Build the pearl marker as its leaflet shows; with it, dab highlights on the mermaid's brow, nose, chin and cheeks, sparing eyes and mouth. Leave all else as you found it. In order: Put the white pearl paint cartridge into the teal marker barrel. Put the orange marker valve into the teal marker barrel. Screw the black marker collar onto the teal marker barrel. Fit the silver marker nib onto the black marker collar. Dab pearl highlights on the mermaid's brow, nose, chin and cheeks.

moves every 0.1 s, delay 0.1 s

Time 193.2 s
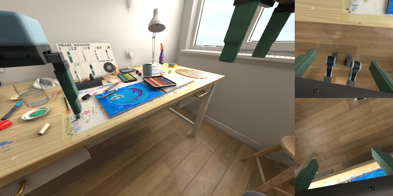C530 R544510301501600500411501455110e608483270 L453529280500600499589501545110e399504233 E473530

hold
R500498500 L500498500
R501493499e500492497 L501493499e501503506
R501486498e501483494 L501486499e502501508
R501480498e501476493 L500480499e503491503
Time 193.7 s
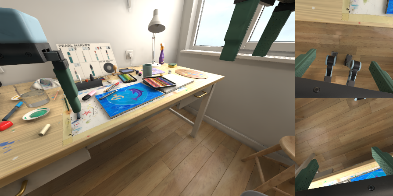C531 R544509302501600500411500455110e608482270 L453529281500600499589500545110e400508236 E473530

R500476499501500500500e499473493 L500476499501500501500e504481498
R500472500e498472493 L500472499e506476496
R500475500e499474495 L500474499e505476496
R500480500e500476496 L500479500e504478496
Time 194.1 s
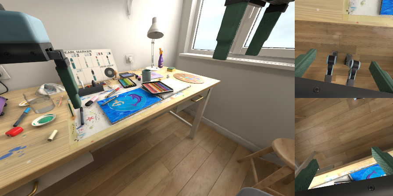C530 R542509305501600501411501455110e605482271 L451528284499600500589501545110e400509239 E473530

R500481500e500476496 L500481501e503479496
R500479500e500476496 L500480500e503479496
R500479500e500476496 L500479500e503479496
R500480501e500476496 L500480501e503479496
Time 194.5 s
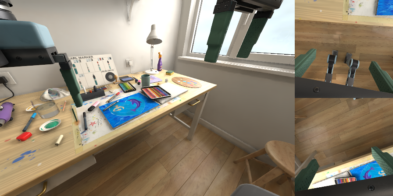C530 R540511308501600500411501455110e603482272 L450530288499600500589501545110e400511240 E473530

R500480501e500476497 L500480501e503479496
R500480501e499477497 L500479500e503479496
R500480501e499478497 L500481500e503480497
R499480501e499478498 L499481501e503481497
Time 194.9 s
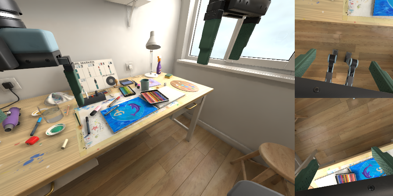C530 R539513312501600500411501455110e601482274 L448532291499600500589501545110e400512242 E473530

R499481501e499478498 L499481501e503480497
R500481501e499479498 L499481501e503480497
R500484501e500481499 L500484501e502482497
R499489501499500500500e501483501 L500489501499500499500e500485498
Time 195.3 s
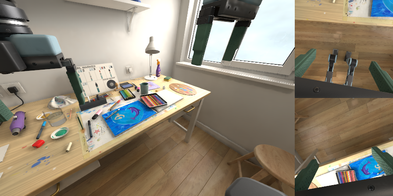C530 R537514315501600500411501455110e600483276 L447533294499600500589501545110e399514243 E473530

hold
hold
hold
L500498500
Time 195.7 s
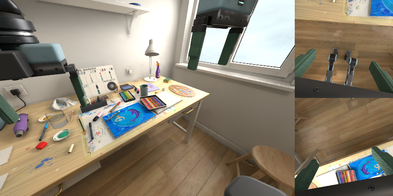C530 R537516316501600499411500455110e599483277 L446536295500600499589500545110e399515243 E473530

hold
hold
B502498501
B507495502
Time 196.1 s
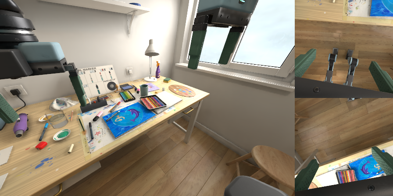C530 R536516316501600500411500455110e599483277 L446535295500600499589500545110e399515244 E473530

B513491504
B518486506
B523482508
B529478509
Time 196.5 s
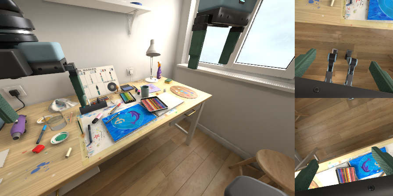C530 R536516316501600500411500455110e599483277 L446535295500600499589500545110e399515244 E473530

B533475510
B537472512
B541470513
B544468514
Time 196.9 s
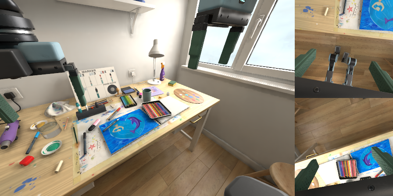C530 R536516316501600500411500455110e599483277 L446535295500600499589500545110e399515244 E473530

B546465515
B548464516
B550463516
B550463516
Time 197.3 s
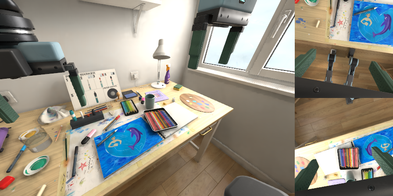C530 R536516316501600500411500455110e599483277 L446535295500600499589500545110e399515243 E473530

B549463516
B549464516
B547465515
B545466514
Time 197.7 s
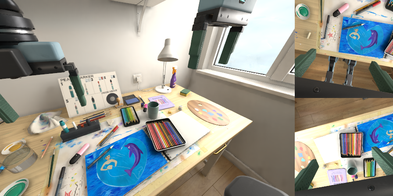C530 R536516316501600499411500455110e599483277 L446535295500600499589500545110e399514243 E473530

B543468514
B539471513
B535474512
B531477510
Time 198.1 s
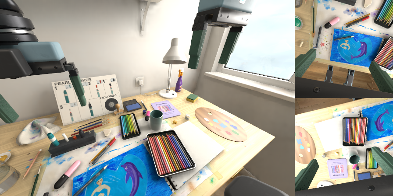C531 R536516316501600499411500455110e599483277 L446535295500600499589500545110e399514243 E473530

B526480508
B521484507
B516488505
B510492503
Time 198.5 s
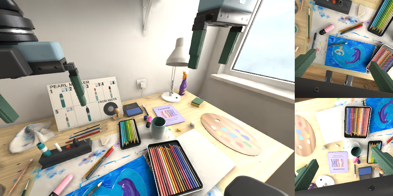C531 R536516316501600499411500455110e599483277 L446535295500600499589501545110e399514243 E473530

hold
hold
hold
hold
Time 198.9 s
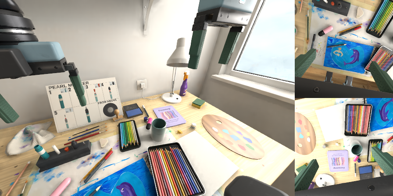C530 R536516316501600500411500455110e599483277 L446535295500600499589500545110e399515244 E473530

hold
hold
hold
hold
E513505
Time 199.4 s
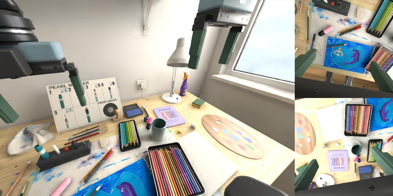C530 R536516316501600500411500455110e599483277 L446535295500600499589500545110e399515244 E473530

E539515
E573528
E604540
E626548
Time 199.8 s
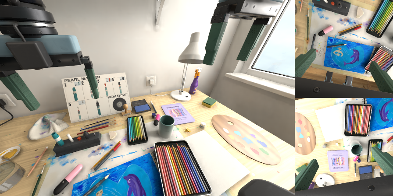C533 R548515310501600499406500467110e605482263 L456534301500600499595500533110e402513257 E481533

E634551
E626548
E604540
E570527
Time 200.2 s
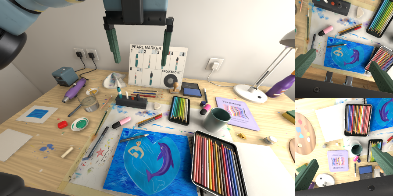C547 R585510268500600499404500527110e605477197 L504529314499600499596500473110e435509308 E516547

hold
hold
hold
hold
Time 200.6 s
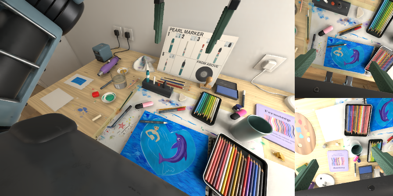C551 R590509253500600499410500544110e597476179 L519528312499600500590500456110e450507319 E526551

hold
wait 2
B499502498
B497508493
B495516487
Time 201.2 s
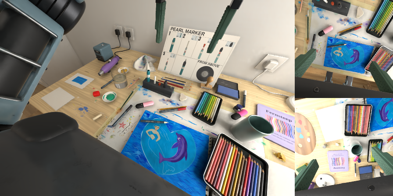C551 R590509252500600499410500544110e596476179 L519528312499600500590501456110e449507319 E526551

B493523481
B492528476
B491531473
B491533472
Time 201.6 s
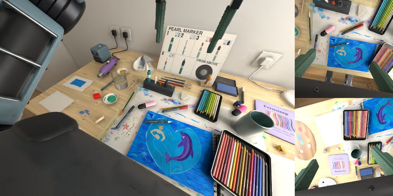C551 R590509252500600499410500544110e599476180 L519528312499600500590501456110e450507318 E526551

B491532473
B492528476
B493522481
B495515487
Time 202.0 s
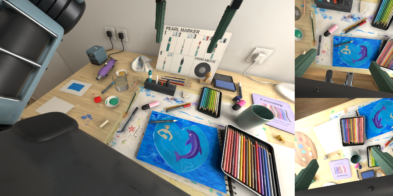C551 R590509252500600499410500544110e597476179 L519528312499600500590500456110e450507319 E526551

B498507493
hold
hold
hold
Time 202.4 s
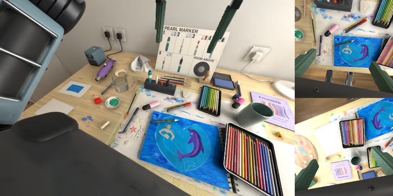C551 R590509252500600499410500544110e597476179 L519528312499600500590500456110e450507319 E526551

hold
hold
hold
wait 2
R502500499
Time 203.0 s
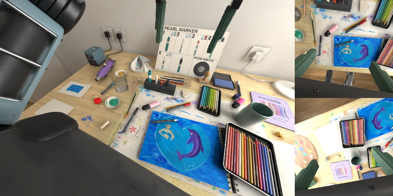C551 R590509252500600499410500544110e597476179 L519528312499600500590500456110e450507319 E526551

R505500497501499500500
R508500494502499500500e502503491
R510500491503499500500e501503487
R512500489503498500500e502505485
